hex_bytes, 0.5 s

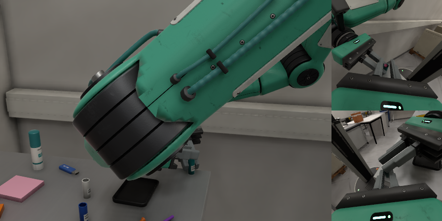R 57 417 800, 26 42 -87, -96 1 -29, 15. L 54 383 791, 78 34 52, 56 0 -83, 20. Camera 438, 0 33 94, 100 0 0

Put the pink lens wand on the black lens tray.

800800800800800800E648028038047E4801807F03
